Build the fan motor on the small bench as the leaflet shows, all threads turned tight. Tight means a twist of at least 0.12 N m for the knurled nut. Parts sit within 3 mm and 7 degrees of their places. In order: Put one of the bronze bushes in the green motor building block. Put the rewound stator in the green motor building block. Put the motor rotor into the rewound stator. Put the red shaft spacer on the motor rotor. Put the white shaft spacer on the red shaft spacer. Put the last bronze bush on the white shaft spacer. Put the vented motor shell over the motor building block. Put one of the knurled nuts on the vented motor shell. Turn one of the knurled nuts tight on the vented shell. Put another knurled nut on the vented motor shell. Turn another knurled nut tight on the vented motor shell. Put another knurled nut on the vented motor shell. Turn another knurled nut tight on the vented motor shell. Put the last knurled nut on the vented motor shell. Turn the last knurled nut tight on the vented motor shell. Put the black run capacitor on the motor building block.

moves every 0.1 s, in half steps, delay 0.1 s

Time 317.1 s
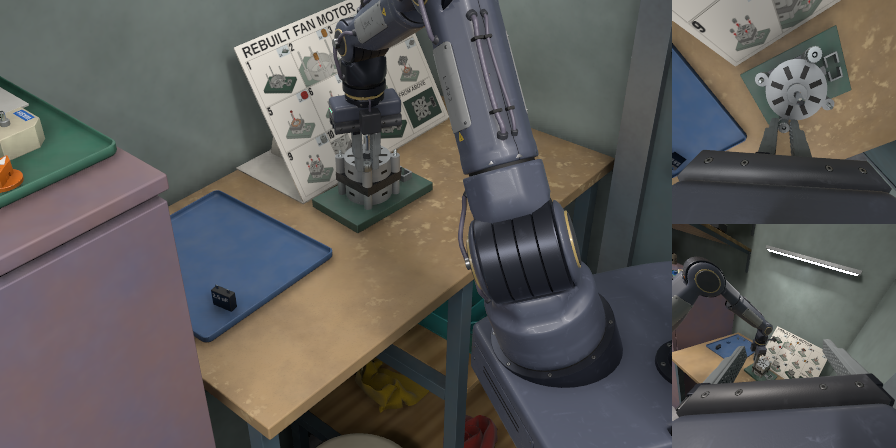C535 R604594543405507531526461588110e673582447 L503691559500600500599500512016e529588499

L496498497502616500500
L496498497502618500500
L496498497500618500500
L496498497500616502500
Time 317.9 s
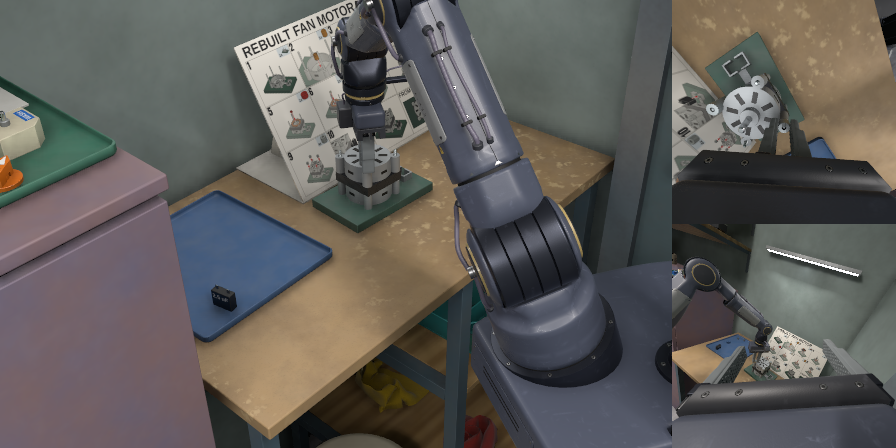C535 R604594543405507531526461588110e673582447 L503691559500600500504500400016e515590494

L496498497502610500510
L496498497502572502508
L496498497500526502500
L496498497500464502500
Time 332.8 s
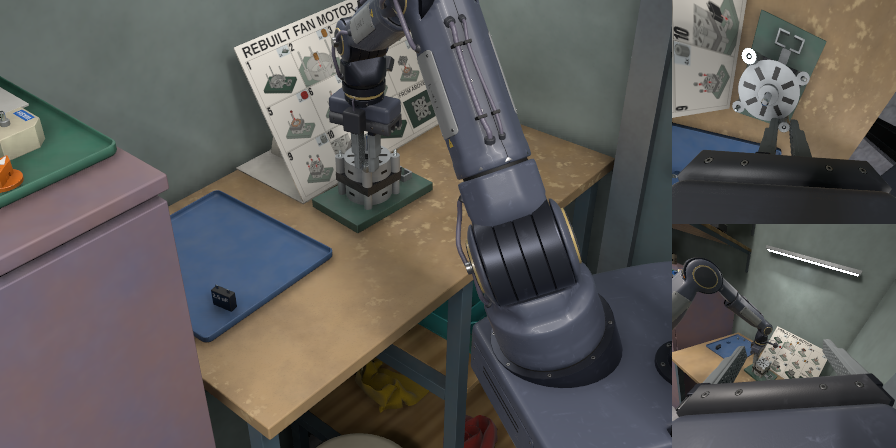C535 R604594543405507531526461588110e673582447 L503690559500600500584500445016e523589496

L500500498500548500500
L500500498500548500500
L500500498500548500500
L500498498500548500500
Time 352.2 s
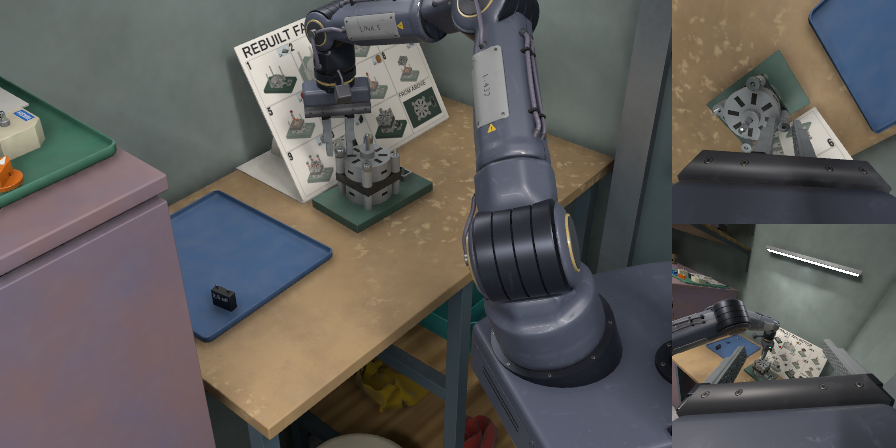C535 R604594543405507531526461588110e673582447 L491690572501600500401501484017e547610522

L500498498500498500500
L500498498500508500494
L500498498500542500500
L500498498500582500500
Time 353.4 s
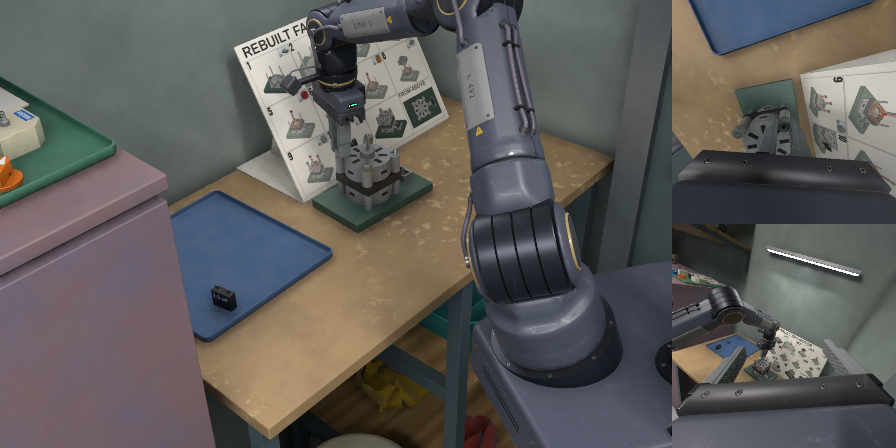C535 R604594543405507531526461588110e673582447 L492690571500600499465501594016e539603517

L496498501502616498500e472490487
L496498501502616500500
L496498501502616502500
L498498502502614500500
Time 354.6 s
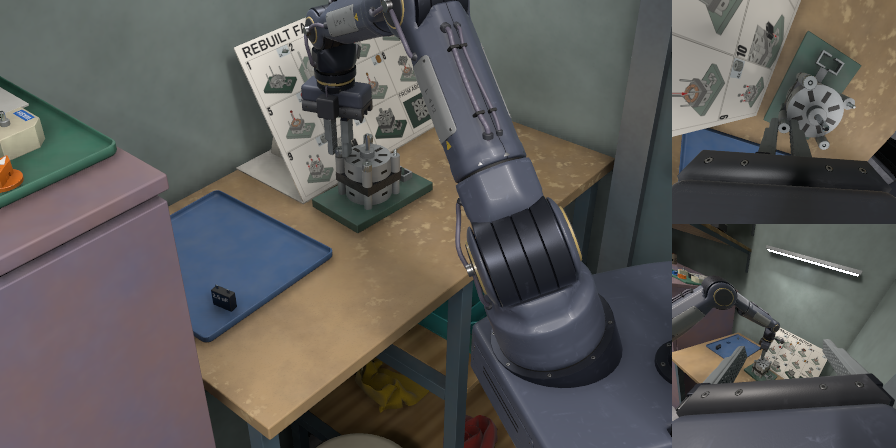C535 R604594543405507531526461588110e673582447 L491690571500600499586499448016e521598508

L500498502502618498500
L500498502502614498500
L500498502502616498500
L500498502502616498500
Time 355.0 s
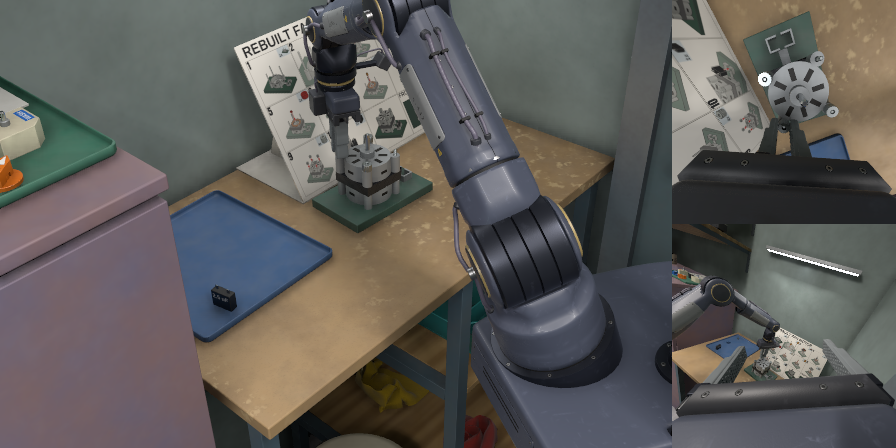C535 R604594543405507531526461588110e673582447 L491690571500600499521499402016e515599505

L500498502502616498500e479504491
L500498502502612500510
L500498502502580500508
L500498502502538500500
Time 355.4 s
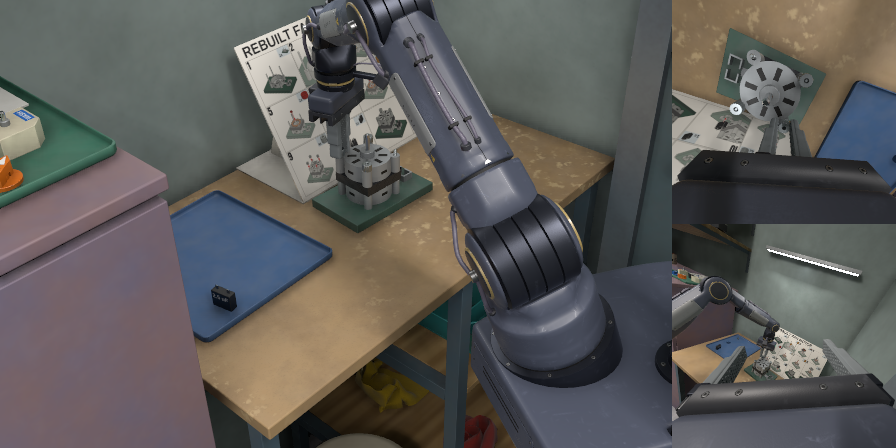C535 R604594543405507531526461588110e673582447 L491690571500600499443499418016e511600503

hold
hold
hold
L501498496
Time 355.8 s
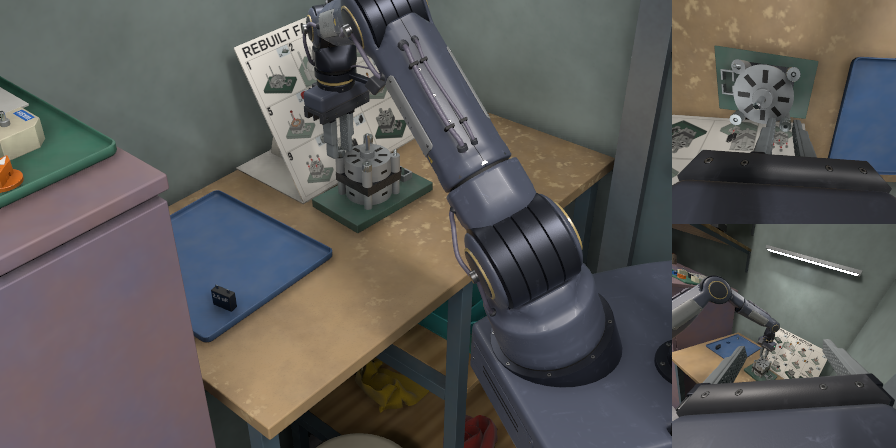C535 R604594543405507531526461588110e673582447 L491690572500600500429500429024e510600503

hold
hold
L500498498500454500500
L500498498500408500500
L502498498500388500500
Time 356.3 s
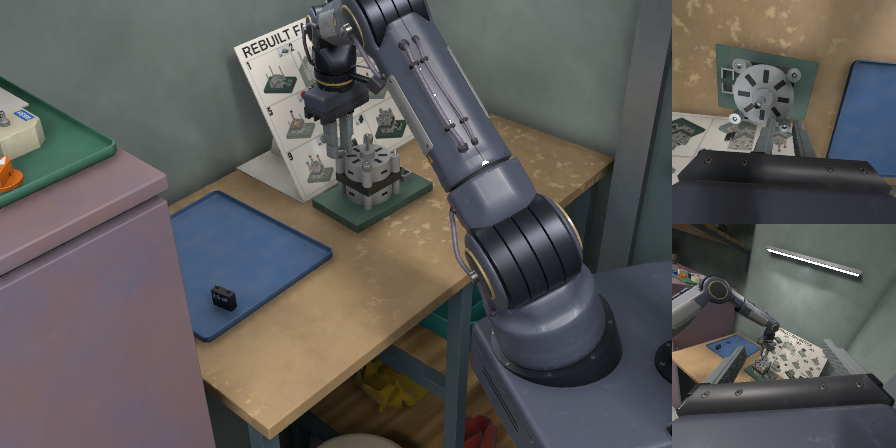C535 R604594543405507531526461588110e673582447 L491690572500600500438500421024e510600503

L502498498500384500500
L500498498500384500500
L500498498500386500500
L500500498500386500500e532498515
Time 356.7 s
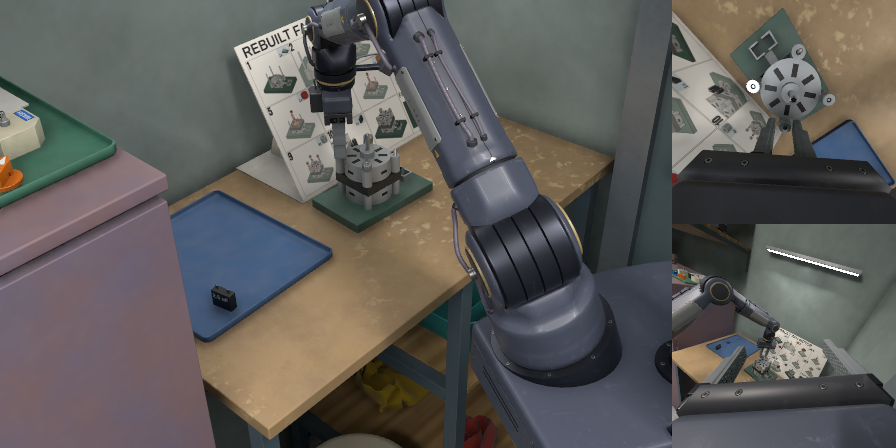C535 R604594543405507531526461588110e673582447 L491690572501600500515500401024e515599505

L502500498500386500500
L502498498500384502500
L500498498500382500500
L500498498500386500500
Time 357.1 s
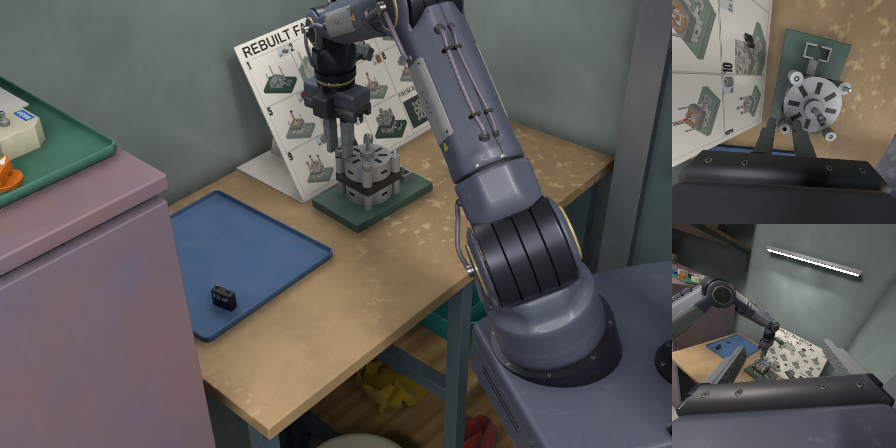C535 R604594543405507531526461588110e673582447 L491690572500600500582500443024e521598507

L498498498500382500500
L500498498498384500500
L500498498500386500500e533508520
L500498498500384500500
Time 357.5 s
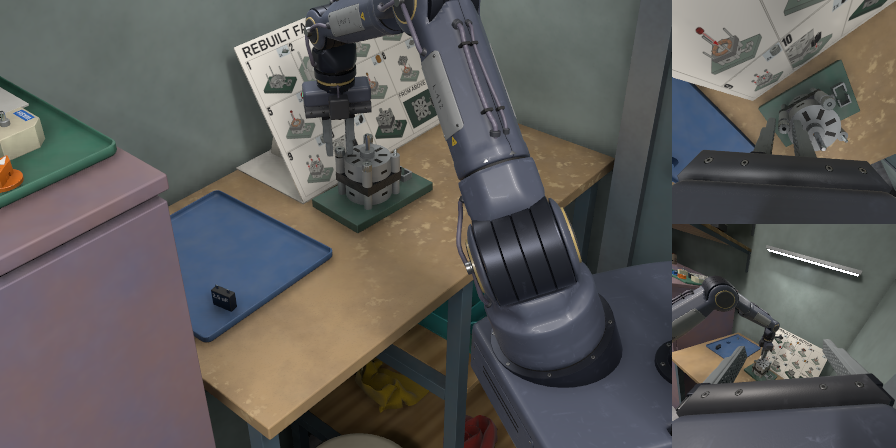C535 R604594543405507531526461588110e673582447 L491690572500600500598500521024e526599510

L502500498500382500500
L500500498500382500500
L500500498500384500500
L500498498500386500500
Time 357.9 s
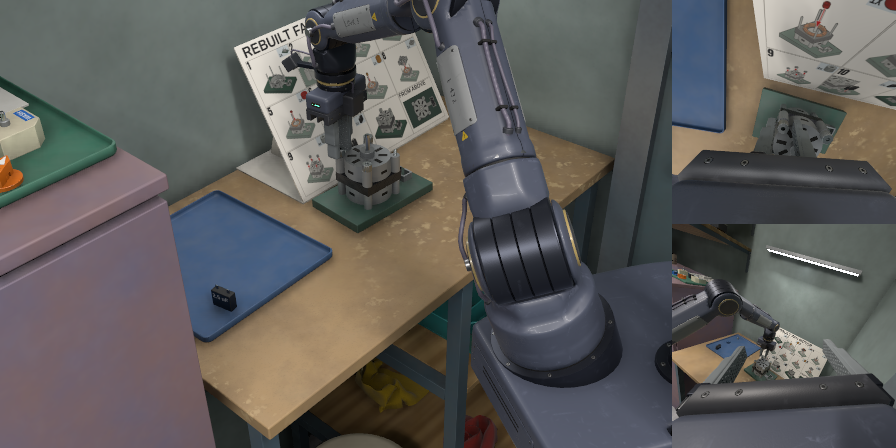C535 R604594543405507531526461588110e673582447 L491690572500600500550500586024e533600513

L500498498500386500500e531516519
L500498498500386500500
L500498498500386500500
L500498498500384500500
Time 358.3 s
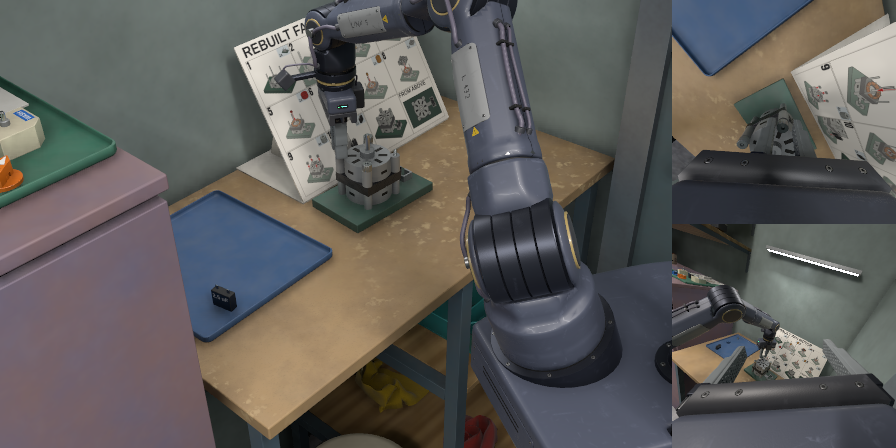C535 R604594543405507531526461588110e673582447 L491690572500600500471500596024e539603517

L500500498500384500500
L500500498500386500500
L500498498500386500488e527524519
L500498498500386500500
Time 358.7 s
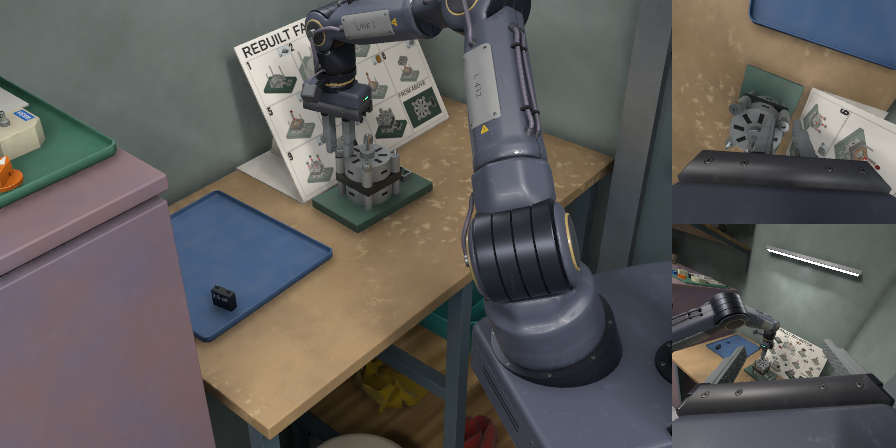C535 R604594543405507531526461588110e673582447 L491690572500600500410500544024e544606520

L500498498500392500500
L500500498500430500500
hold
L500500498500500500494
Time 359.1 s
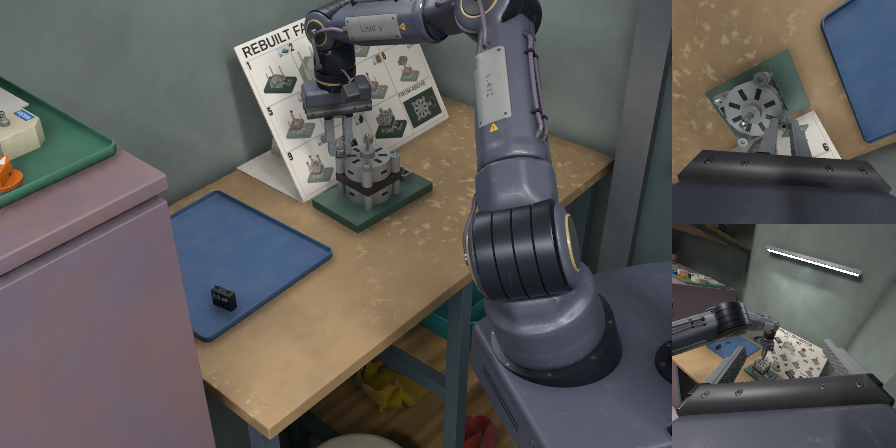C535 R604594543405507531526461588110e673582447 L491690572500600500403500476016e548610522

L500500498500514500500
L500500498500550500500
L500500498500588500500
L500500498500610500500e482484489
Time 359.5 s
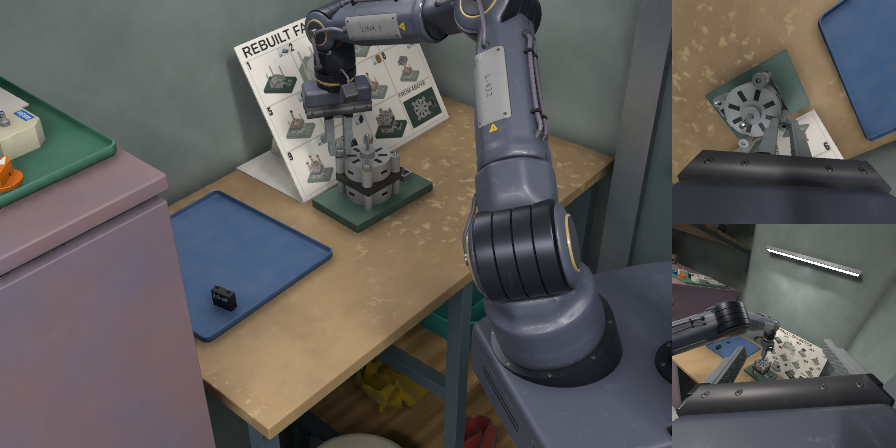C535 R604594543405507531526461588110e673582447 L491690572500600500401500489016e547609522

L500500498500614500500
L498500498500614500500
L498500498500618498500
L498500498500616498500
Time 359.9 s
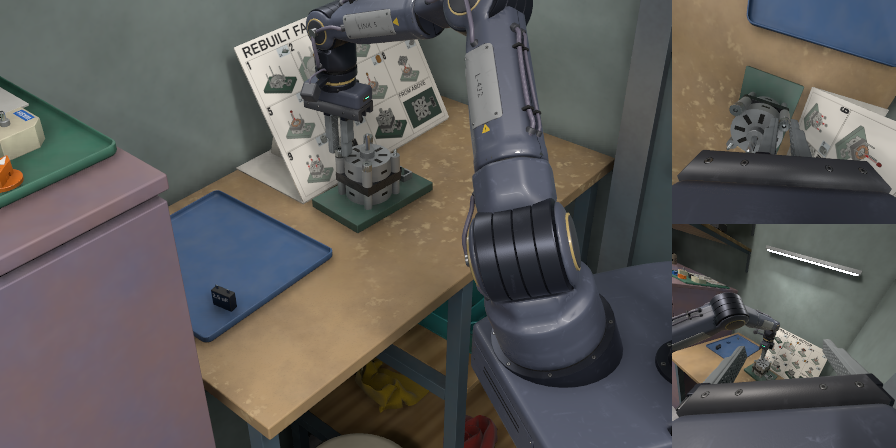C535 R604594543405507531526461588110e673582447 L492690572500600500422500563016e543605519

L496500499502614500500
L496500499502616500500e476488486
L496500499502614500500
L496500501502616500500
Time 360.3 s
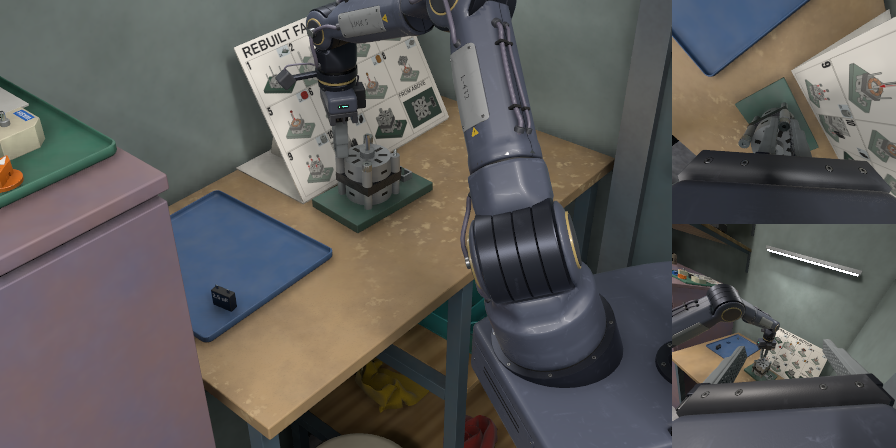C535 R604594543405507531526461588110e673582447 L492690571500600499493501600016e537602516

L496500501502616500500
L496500501502618500500
L498500502502616500500
L498498502502616500500e474494488
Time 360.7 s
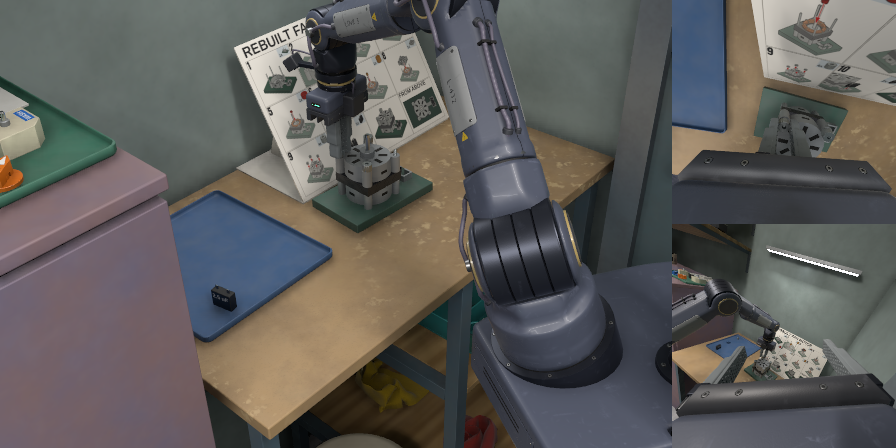C535 R604594542405507531526461588110e673582447 L491690571500600499568500573016e531600512

L498498502502616500500
L499498504502614500500
L499498504502614500500
L499498504502616498500
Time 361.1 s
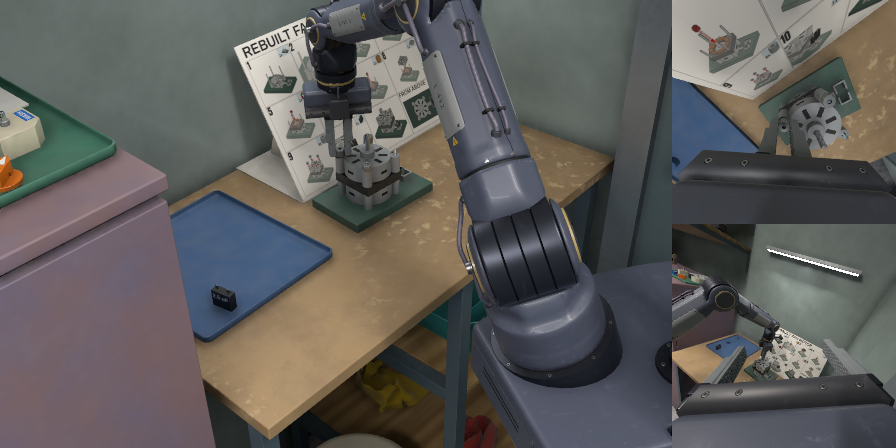C535 R604594543405507531526461588110e673582447 L491690571500600499600500500016e525598509

L500498502502614498500
L500498502502614498500
L502498502502616500500e477502490
L502498502502616500500
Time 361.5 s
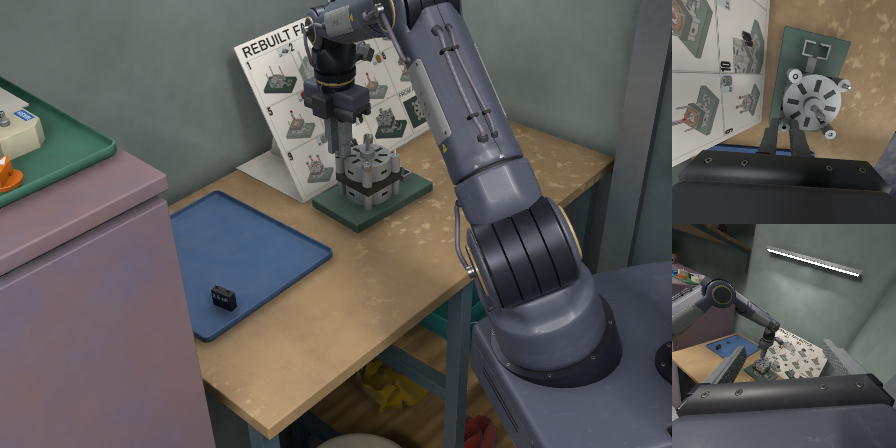C535 R604594543405507531526461588110e673582447 L491690571500600499568499427016e519598506

L502498502502614498500
L502498502502616498500
L502498502502616498500
L502498500502616498500
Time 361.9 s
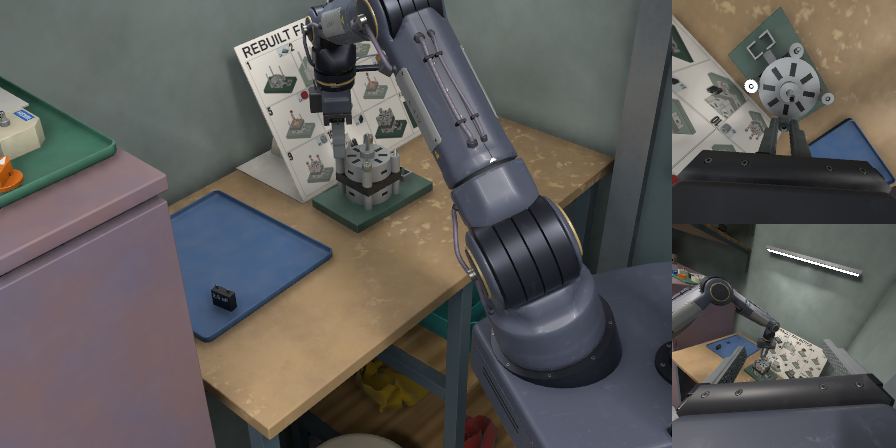C535 R604594543405507531526461588110e673582447 L491690571500600499493499400016e514599504

L502498500502606498510e481504491
L502498500502570500508
L502498500502532500500
hold
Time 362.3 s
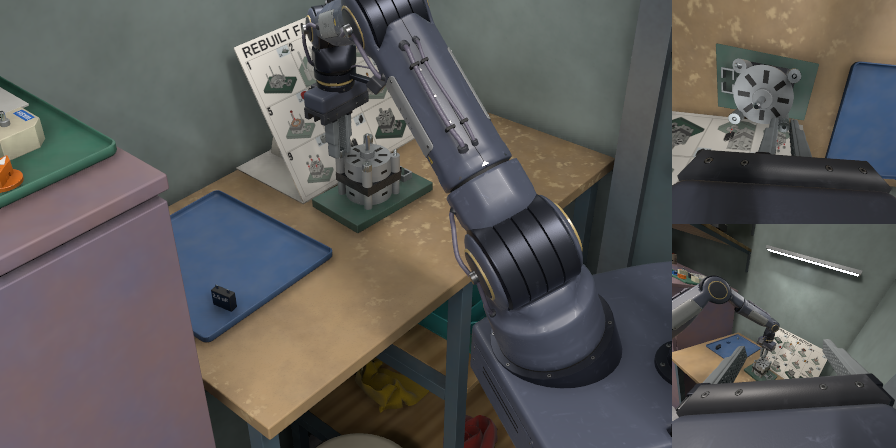C535 R604594543405507531526461588110e673582447 L491690571500600499430500429016e510600502

hold
hold
hold
hold
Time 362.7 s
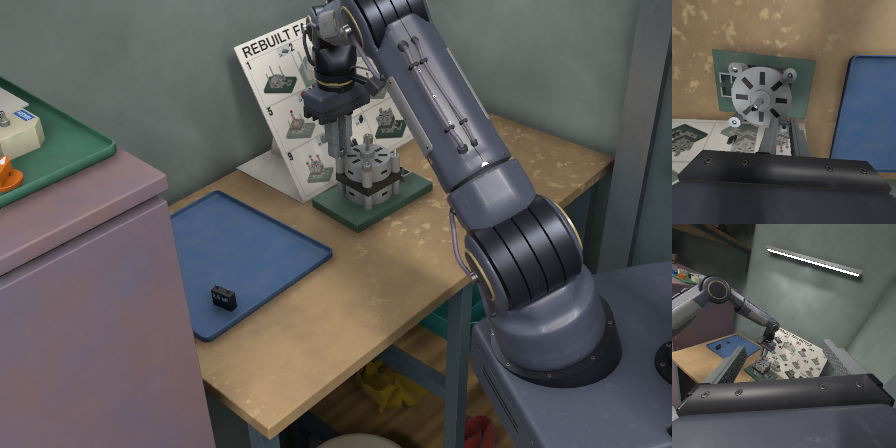C535 R604594543405507531526461588110e673582447 L491690572500600500427500432018e510600502

hold
L501498496500500500500
hold
L500500498
hold
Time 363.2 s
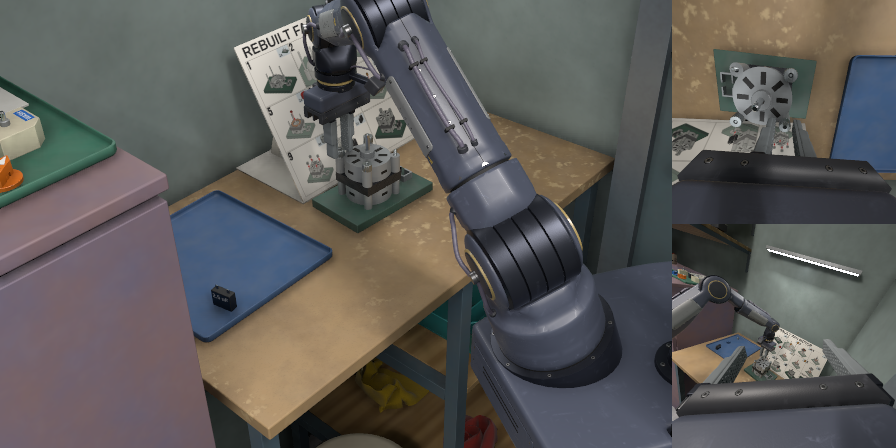C535 R604594543405507531526461588110e673582447 L491690572500600500427500431024e510600502

L500498498500474500500
L500498498500432500500
L500498498500398500500
L500498498500384500500
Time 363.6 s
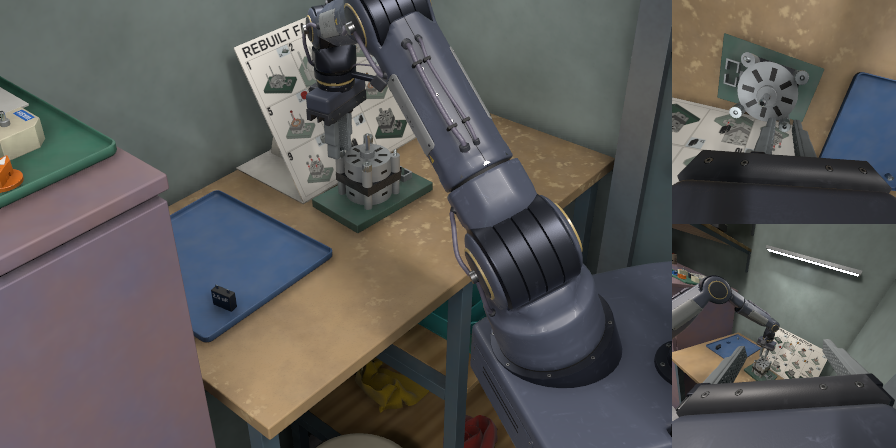C535 R604594543405507531526461588110e673582447 L491690572500600500451500413024e511600503

L500498498500382500500
L502498498500384500500
L502498498500386500500
L500498498500384500500e532498517
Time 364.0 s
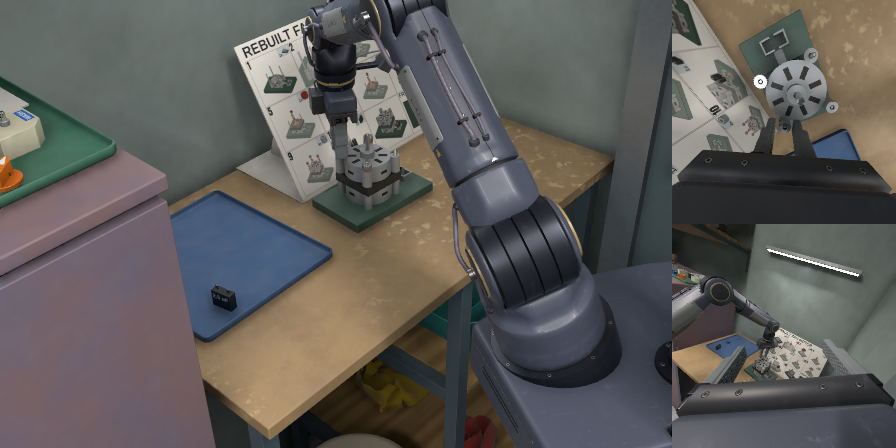C535 R604594543405507531526461588110e673582447 L491690572500600500531500405024e515599505

L500500498500384500500
L500498500500382500500
L500498498498382500500
L500498498500384500500
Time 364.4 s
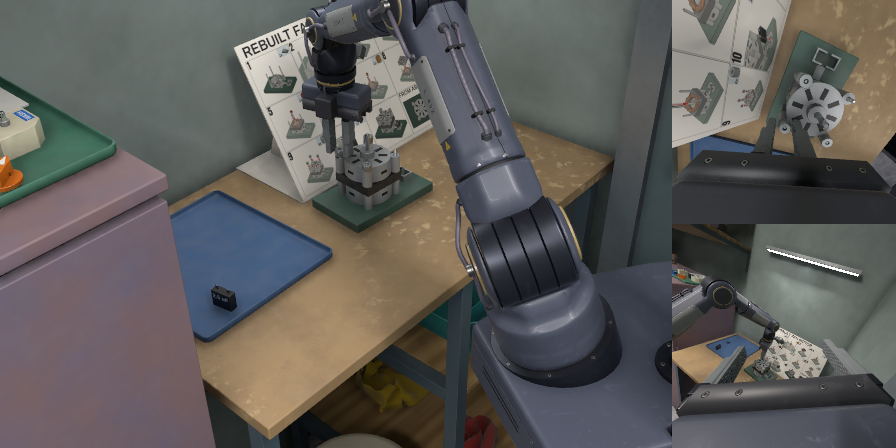C535 R604594543405507531526461588110e673582447 L491690572500600500591500458024e521598507

L500500498500384500500
L500500498500382500500e534506518
L500498498500386500500
L502498498500386500500
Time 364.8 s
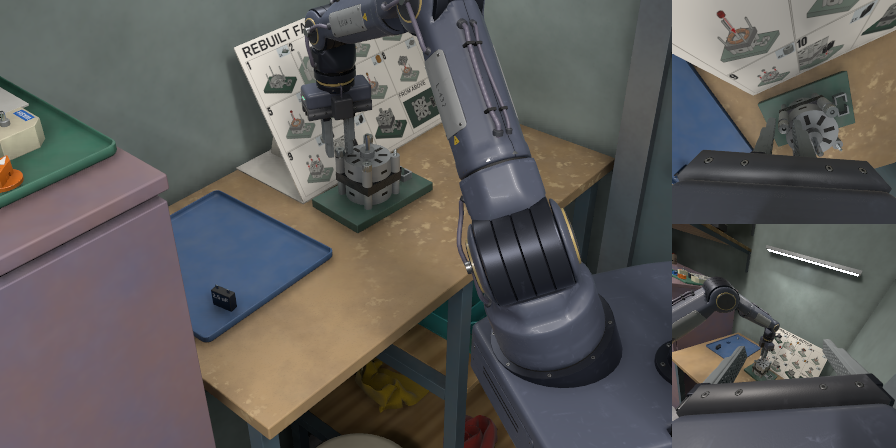C535 R604594543405507531526461588110e673582447 L491690572500600500593500538024e527599510

L500498498500382500500
L500498498500386500500
L500498498500386500500
L500498498500386500500e531516519
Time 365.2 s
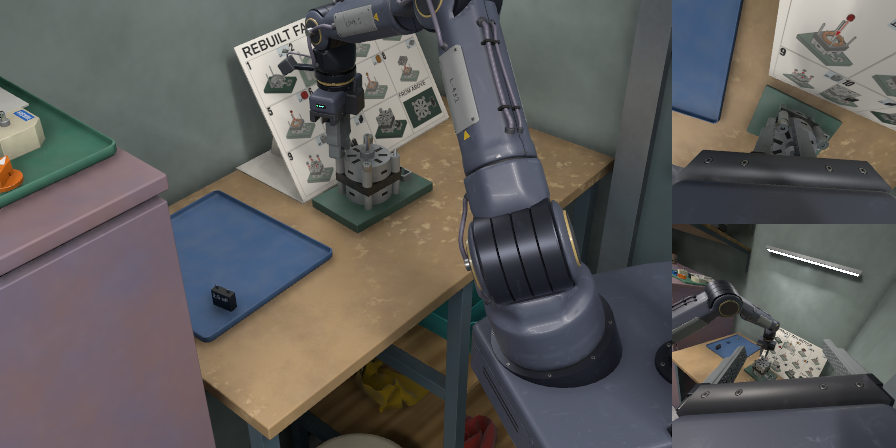C535 R604594543405507531526461588110e673582447 L491690572500600500535500594024e533600513

L500500498500384500500
L500500498500386500500
L501498496500386500500
L500498498500384500500
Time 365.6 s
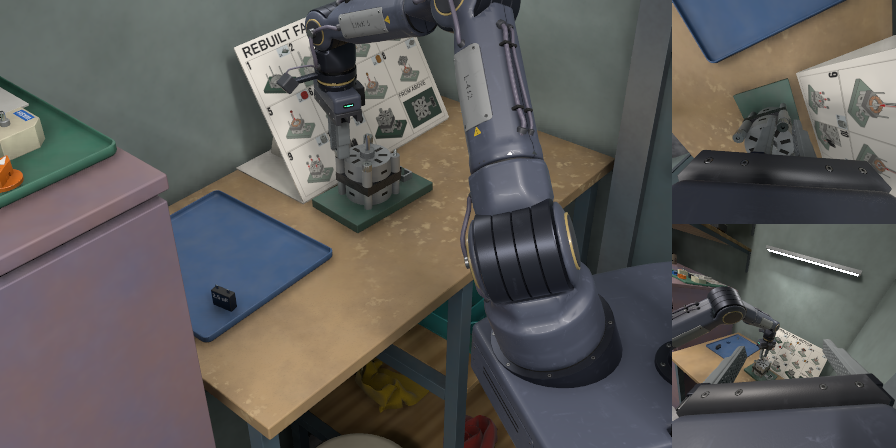C535 R604594543405507531526461588110e673582447 L491690572500600500456500590024e539603517

L500498498500384500500
L500500498500384500500e527524521
L500500498500382500488
L500500498500382500500
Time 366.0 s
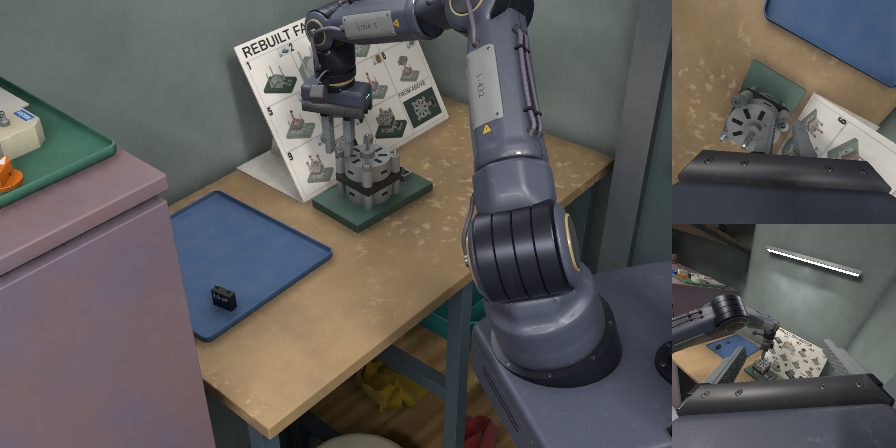C535 R604594543405507531526461588110e673582447 L491690572500600500404500528024e544607520

L500498498500410500500
hold
hold
L500498498500504500500
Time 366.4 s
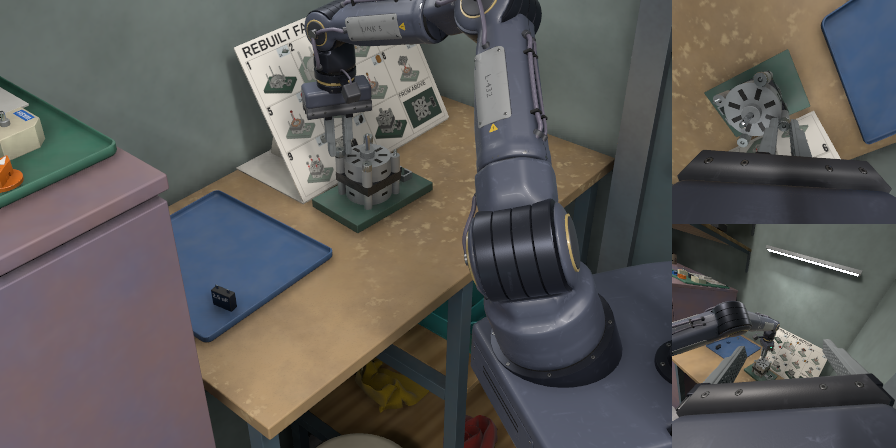C535 R604594543405507531526461588110e673582447 L491690572500600500402500478016e548610522

L500498498500530500495
L500498498500570500500
L500498498500602500500e484484489
L500498498500614500500
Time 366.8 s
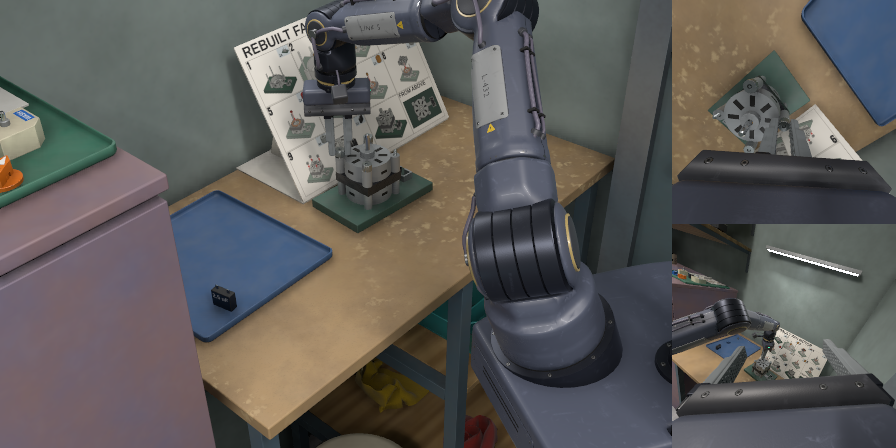C535 R604594543405507531526461588110e673582447 L491690572500600500401500510016e546609521

L498498498500616500500
L498498498500618498500
L498498498500618498500e474484486
L498498500502616498500
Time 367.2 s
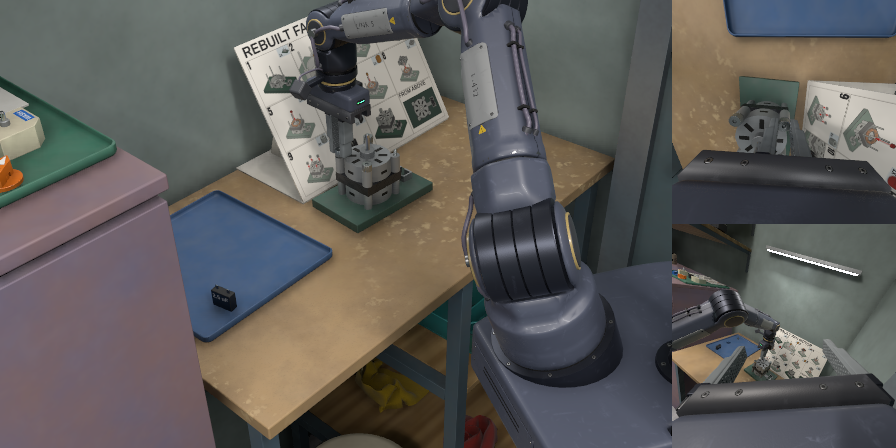C535 R604594543405507531526461588110e673582447 L492690572500600499440501580016e542605518

L496498499502614500500
L496498499502614500500
L496498501502616500500
L496498501502616500500
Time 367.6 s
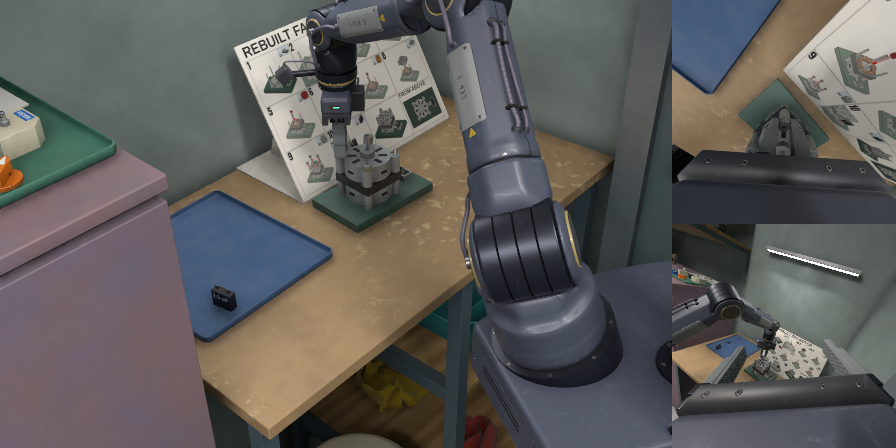C535 R604594543405507531526461588110e673582447 L492690571501600499516501599016e536601515

L496498501502618500500e474492486
L497498504502616500500
L497498504502616500500
L497498504502614500500
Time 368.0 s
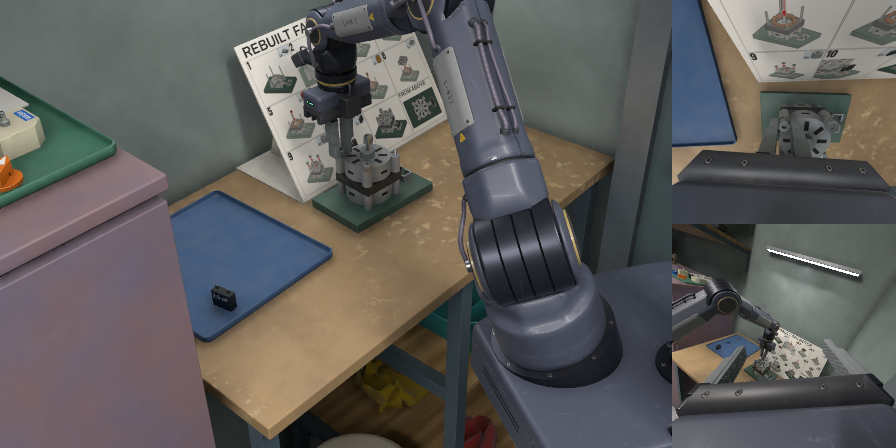C535 R604594543405507531526461588110e673582447 L491690571501600499584500555016e530600512

L497498504504616499500
L499498504504616499500
L499498504502614500500
L499498504502616500500e477500490
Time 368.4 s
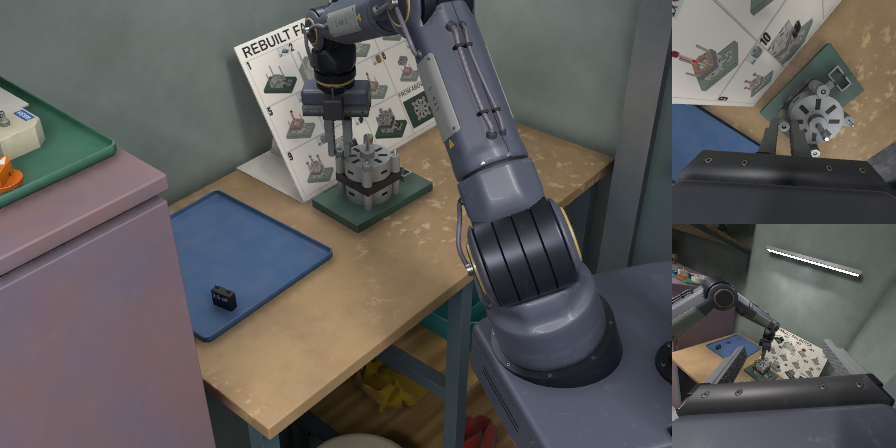C535 R604594543405507531526461588110e673582447 L491690571500600499597499477016e524598509

L501498504502616498500
L501498504502616498500
L502498502502616498500
L502498502502618498500
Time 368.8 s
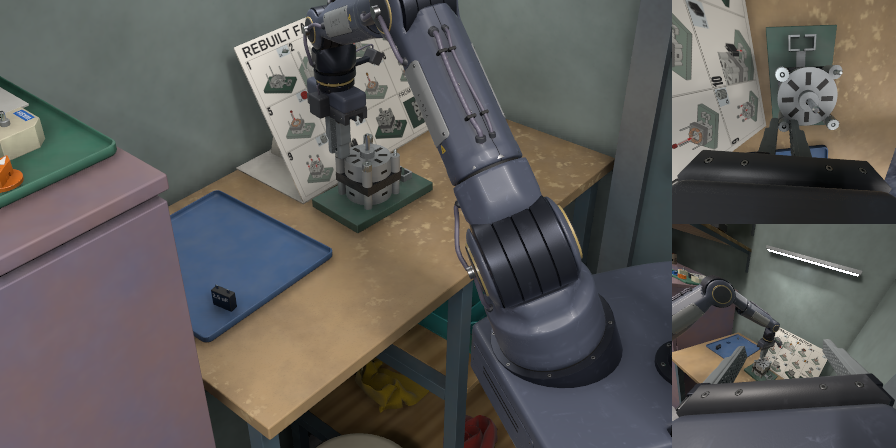C535 R604594543405507531526461588110e673582447 L491690571500600499549499413016e519599506

L502498502502616498500
L504498503502616498500
L504498501502614498500e479504491
L502498500502616498500
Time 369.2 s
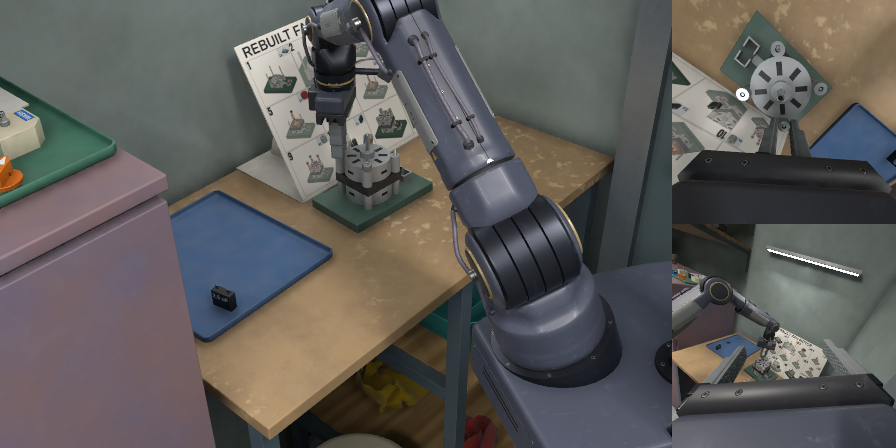C535 R604594543405507531526461588110e673582447 L491690571500600499470499405016e513599504

L502498500502592498510
L502498500502550500508
hold
hold
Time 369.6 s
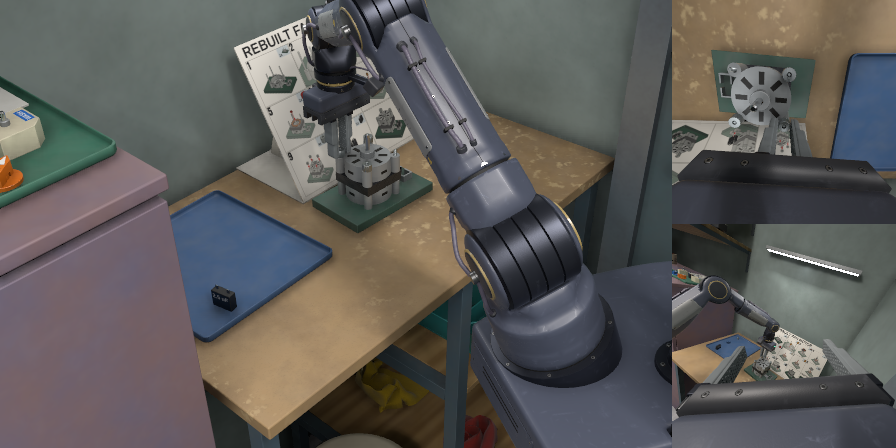C535 R604594543405507531526461588110e673582447 L491690572500600500425500434024e509600502

L501498496500500498500
L501498496
hold
hold
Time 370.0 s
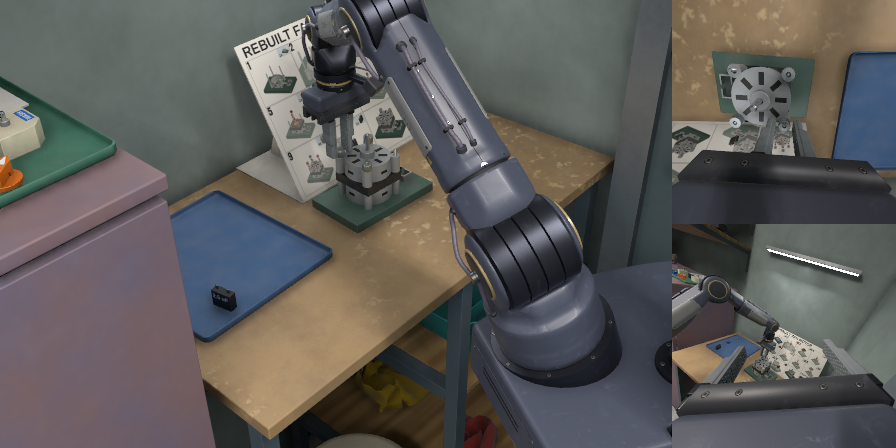C535 R604594543405507531526461588110e673582447 L491690572501600500425501434024e509600502

hold
L500498498500454500500
L500498498500408500500
L500498498500384500500
L502500498498384500500
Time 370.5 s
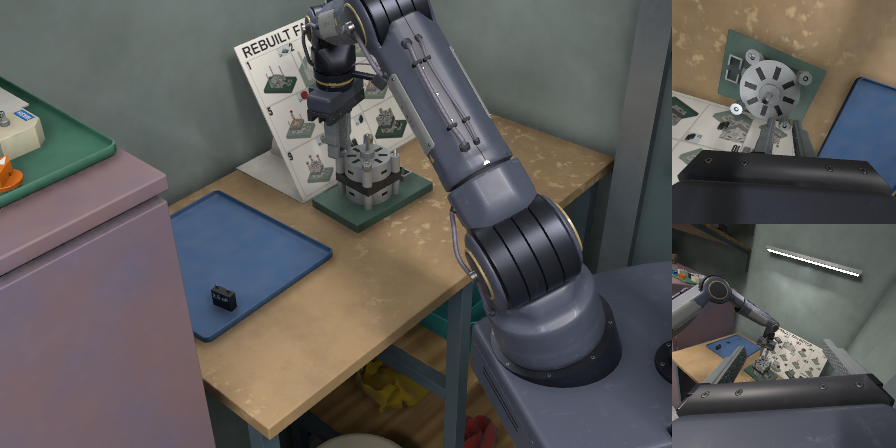C535 R604594543405507531526461588110e673582447 L491690572501600500458501409024e511600503

L502500498498386500500
L500498498500382502500e534496516
L500496498500384502500
L500498498500384500500
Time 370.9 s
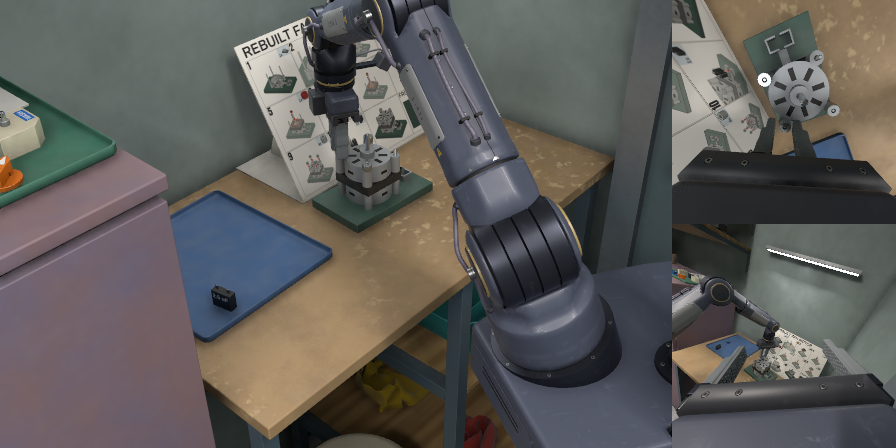C535 R604594543405507531526461588110e673582447 L491690572500600500538500407024e516599505

L500498498500384500500
L500500498500384500500
L502498498500384500500
L500498498500386500500e532504517
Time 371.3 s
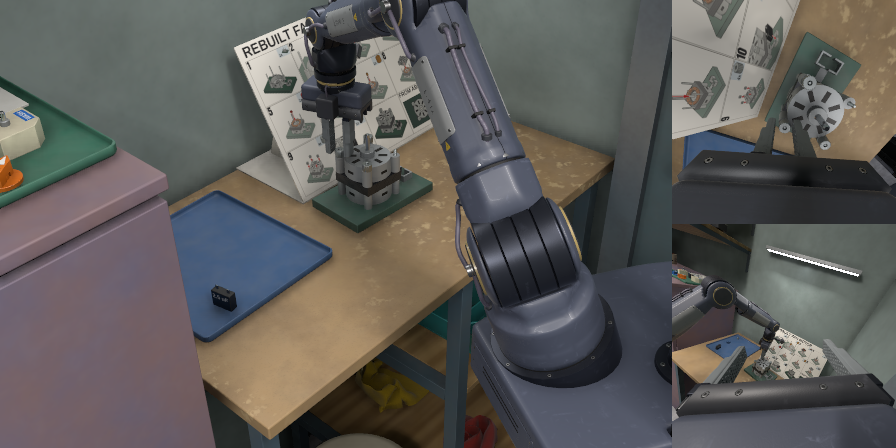C535 R604594543405507531526461588110e673582447 L491690572500600500593500464024e522598507

L500498498500384500500
L500500498500384500500
L500498498500384500500
L500498498500384500500
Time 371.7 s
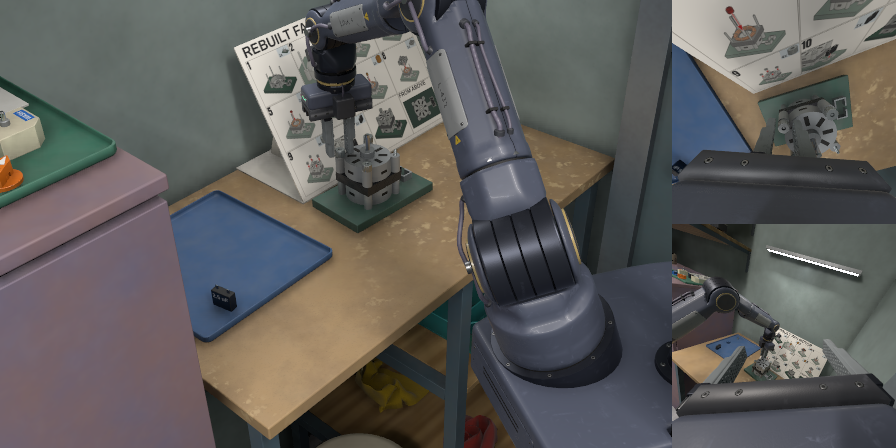C535 R604594543405507531526461588110e673582447 L491690572500600500590500544024e528599510

L500498498500384500500
L500498498500384500500e533512520
L500500498500386500500
L500498498500382500500
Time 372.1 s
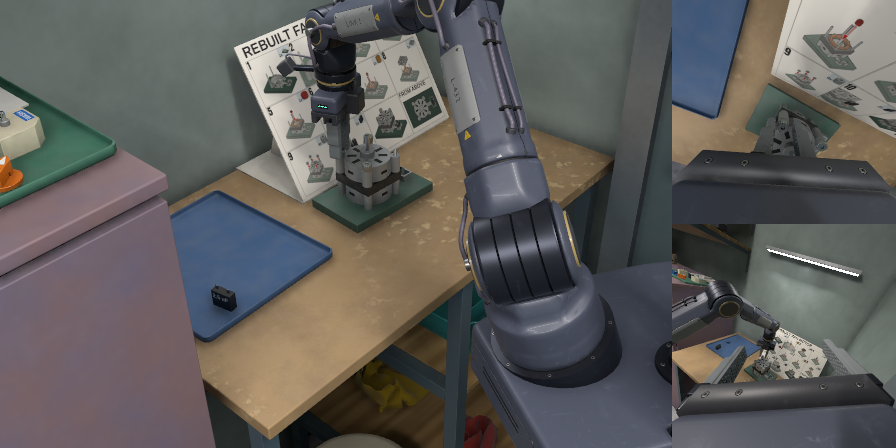C535 R604594543405507531526461588110e673582447 L491690572500600500529500596024e534600514

L500500498500384500500
L500498498500384500500
L500498498500384500500
L500498498500382500500e529522519
